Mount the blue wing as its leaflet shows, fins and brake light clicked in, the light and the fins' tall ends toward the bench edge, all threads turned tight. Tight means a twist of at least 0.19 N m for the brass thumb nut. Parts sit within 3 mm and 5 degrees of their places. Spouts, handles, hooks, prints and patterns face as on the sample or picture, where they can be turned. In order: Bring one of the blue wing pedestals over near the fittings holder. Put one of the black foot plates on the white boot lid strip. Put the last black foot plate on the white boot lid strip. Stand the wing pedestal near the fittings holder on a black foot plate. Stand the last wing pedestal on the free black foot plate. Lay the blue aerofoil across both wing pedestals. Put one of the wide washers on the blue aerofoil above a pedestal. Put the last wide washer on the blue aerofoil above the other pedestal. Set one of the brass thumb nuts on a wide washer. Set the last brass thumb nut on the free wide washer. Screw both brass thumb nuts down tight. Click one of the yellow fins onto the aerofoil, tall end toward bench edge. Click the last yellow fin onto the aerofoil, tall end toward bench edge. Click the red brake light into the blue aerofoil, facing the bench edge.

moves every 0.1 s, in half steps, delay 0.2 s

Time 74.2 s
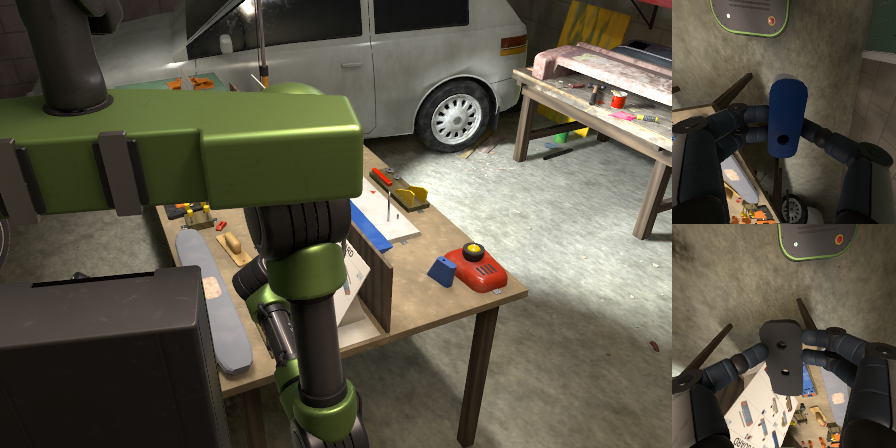C533 R475729475499600507402500482030t500476628i512524630m488524630e495691392 L362728455498600507402500482022t500519629i512480630m488480630e374691370

B501462546
B501467540
B501472534
B500478527
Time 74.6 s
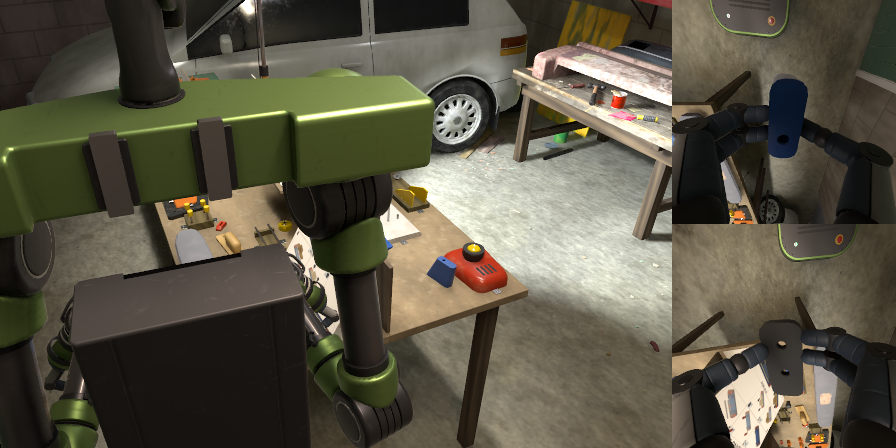C533 R479729485498600507406500467030t500476628i512524630m488524630e511691406 L370729448497600506406500467022t500519629i512480630m488480630e395691366

B500483521
B500489514
B500495507
hold
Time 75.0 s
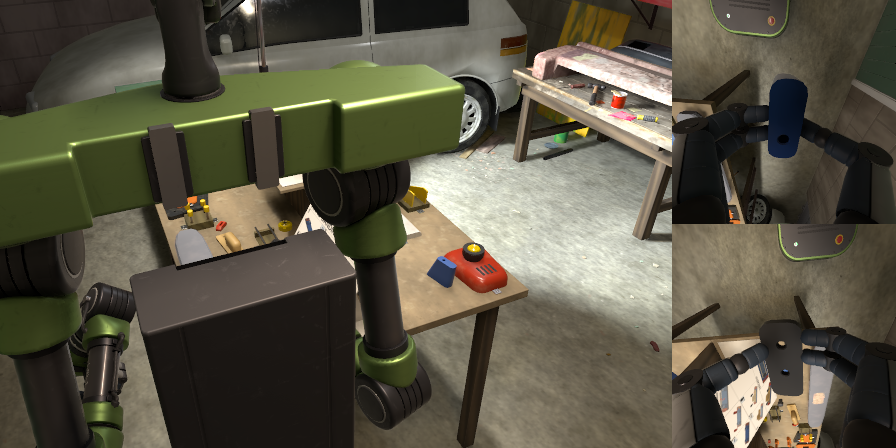C533 R480729491497600507409500459030t500476628i512524630m488524630e519691415 L375729444497600506409499459022t500519629i512480630m488480630e406691364

hold
hold
Ri500493499m500491496
hold
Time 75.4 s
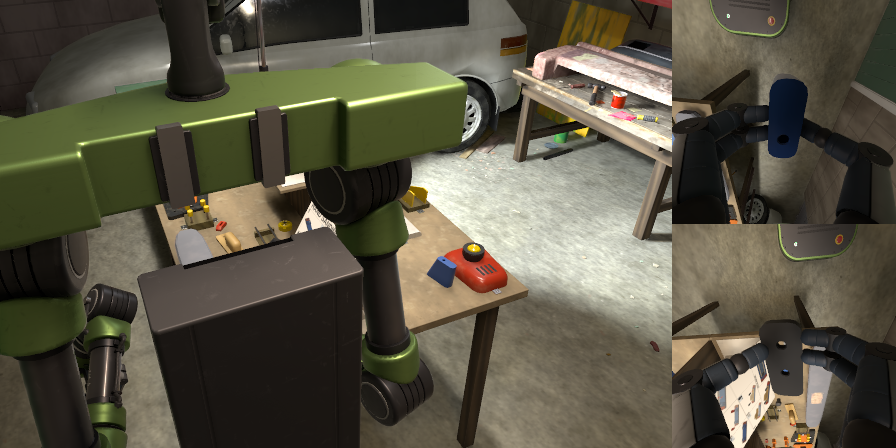C533 R479729492497600507409500458030t500476628i512524630m488524630e520691416 L375729443497600506409500458022t500519629i512480630m488480630e408691364

hold
hold
hold
hold
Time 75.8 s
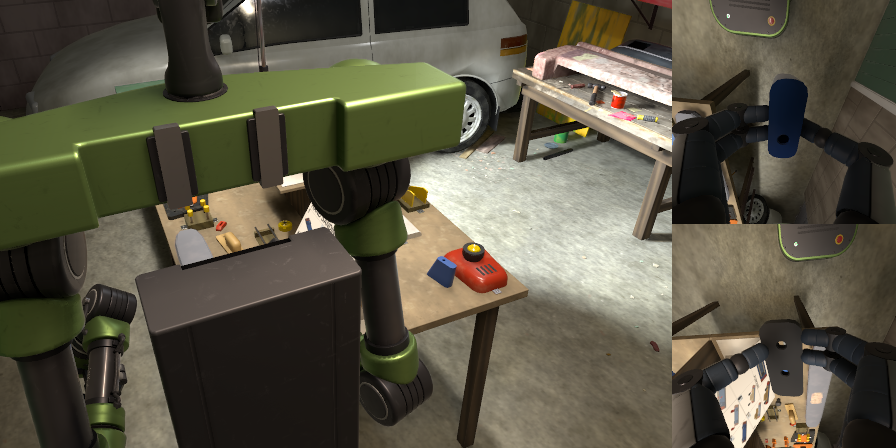C533 R479729492497600507409500458030t500476628i512524630m488524630e520691416 L375729443497600506409500458022t500519629i512480630m488480630e408691364

hold
B500497500
B500493500
B500488500
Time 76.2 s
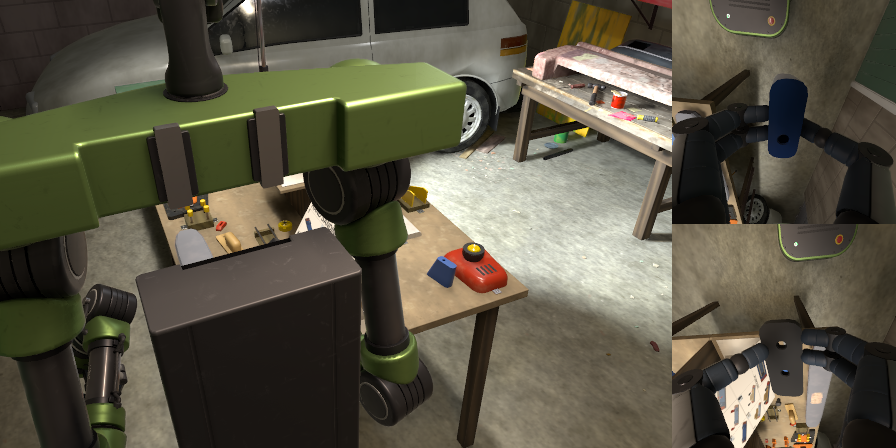C533 R479729492497600507409500458030t500476628i512524631m488524630e520691416 L375729443497600506409500458022t500519629i512480630m488480630e408691364

B500484500
B500479500
B500475499
B500471499
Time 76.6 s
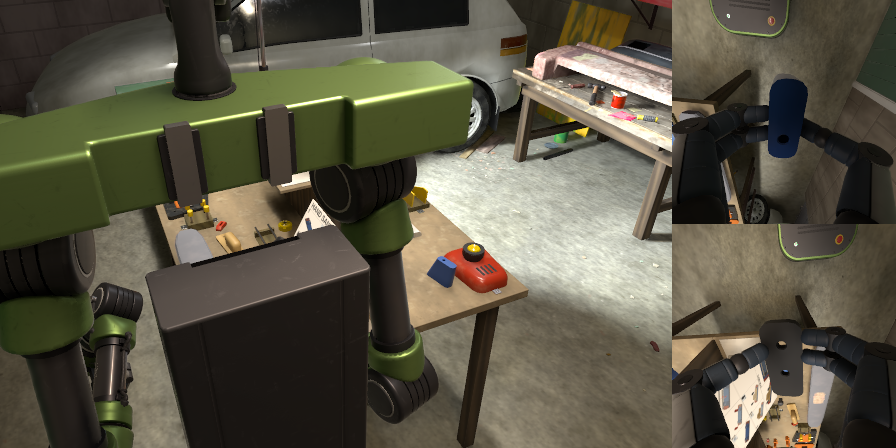C533 R483729493497600507409501458030t500476628i512524631m488524630e524691418 L379729445497600506409500458022t500519629i512480630m488480630e412691366

B499467500
B499463500
B500460500
B500456499
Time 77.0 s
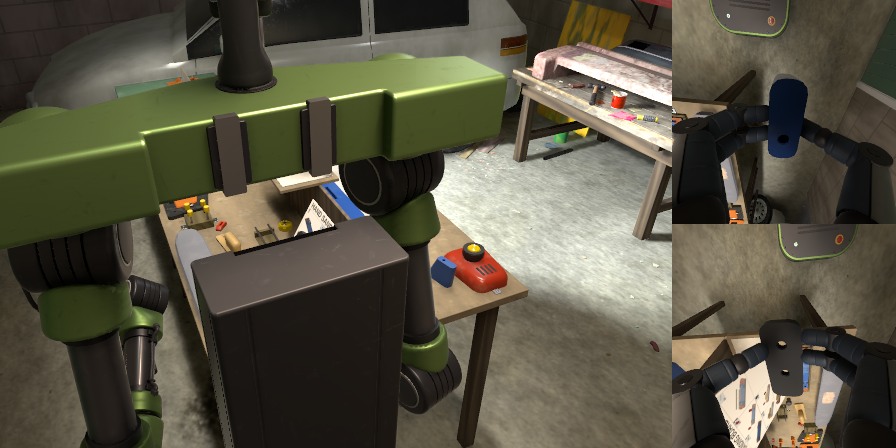C533 R494729498497600507409500458030t500476628i512524631m488524630e535691423 L390729450497600506409500458022t500519629i512480630m488480630e423691371

B499452499
B499448499
B500446500
B500443500
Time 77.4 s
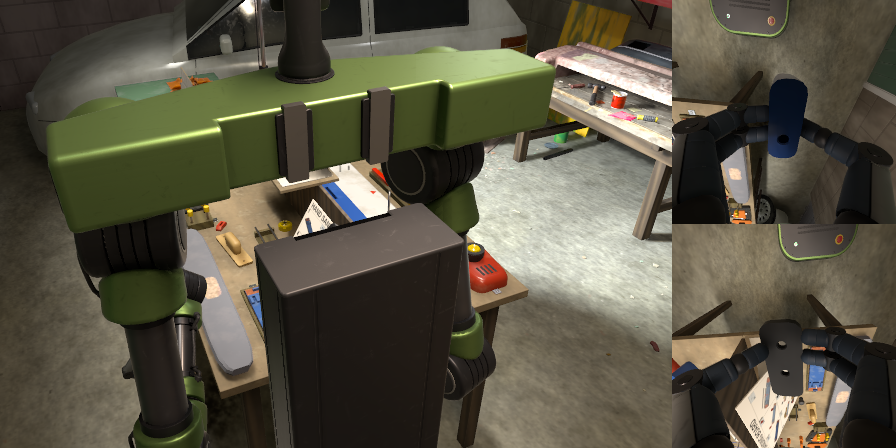C533 R511729506497600507409501458030t500476628i512524631m488524630e552691430 L407729458497600506409500458022t500519629i512480630m488480630e440691379

B499440499
B499437499
Lt500491495m500507497 B500435499
B500434499
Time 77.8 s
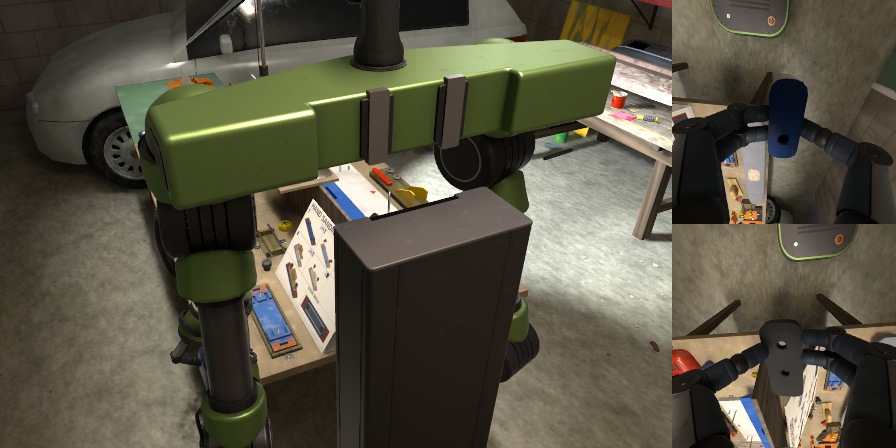C533 R534729516497600507409500458030t500476628i512524631m488524630e574691440 L429729468497600506409500458022t500519629i512480630m488480630e462691389

B499432499
B499430499
B500429499
B500428499
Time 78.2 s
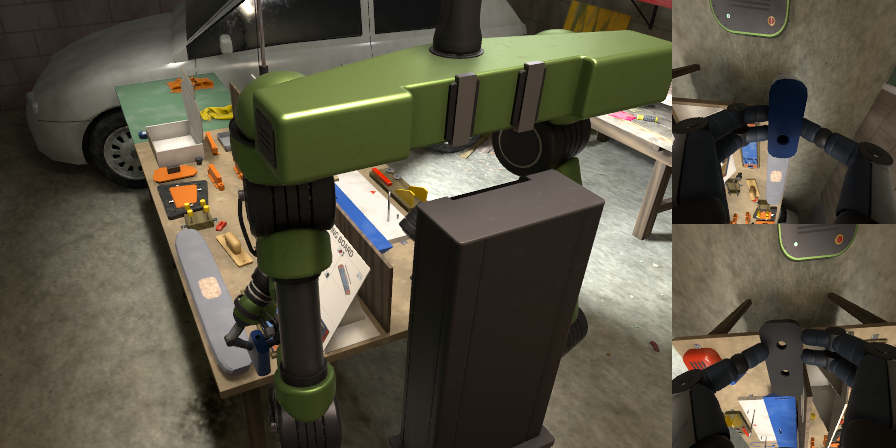C533 R560729527497600507409500458030t500476628i512524631m488524630e600691452 L455729480497600506409500459022t500519629i512480630m488480630e488691400

B499427500
B499427500
B499427499
B499427499
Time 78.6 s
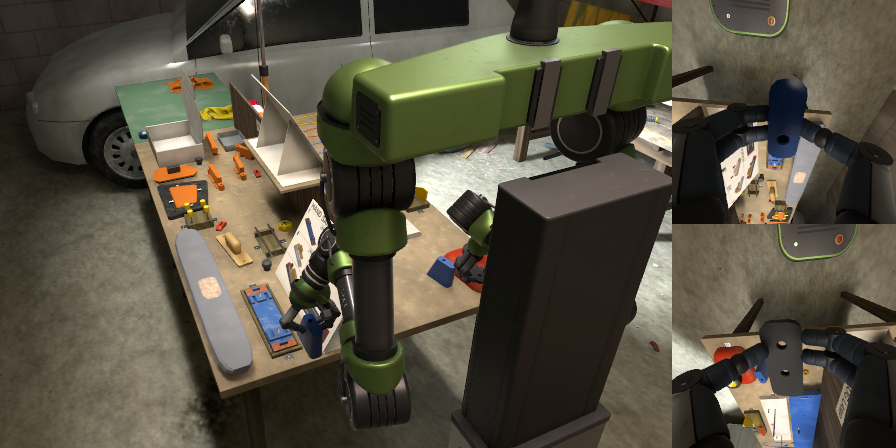C533 R588729540497600507409500458030t500476628i512524631m488524630e628691464 L484729492497600506409500459022t500519629i512480630m488480630e516691413

B499427499
B500428499
B500429499
B500431499
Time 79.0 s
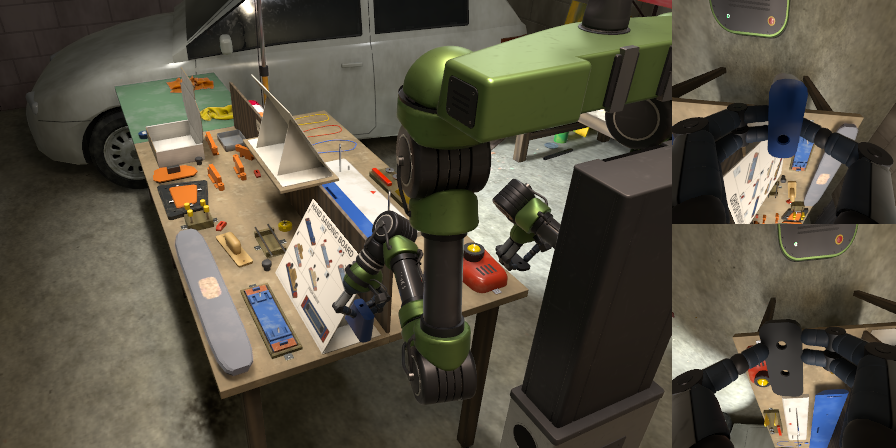C533 R617729552497600507409500459030t500476628i512524631m488524630e657691476 L513729505497600506409500459022t500519629i512480630m488480630e544691426

B499432499
B499434499
B499436499
B500438499
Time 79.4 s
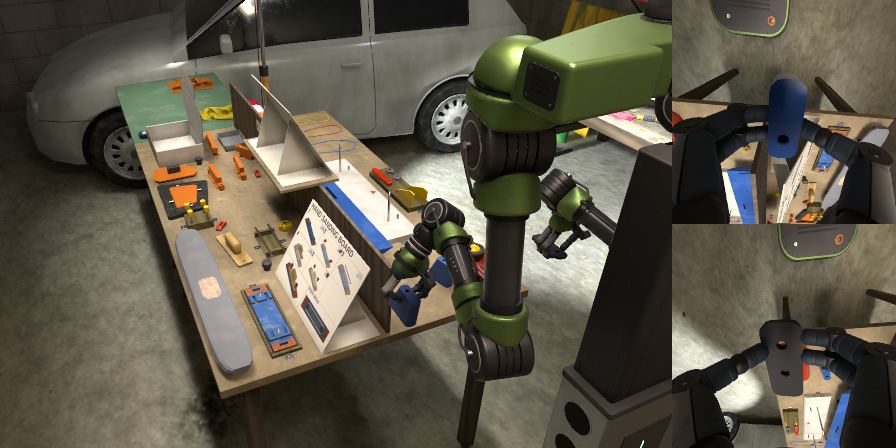C533 R645729564497600507409500459030t500476628i512524631m488524630e684691488 L540729518497600506409500459022t500519629i512480630m488480630e571691438

B500440500
B500443500
B499446499
B499449499
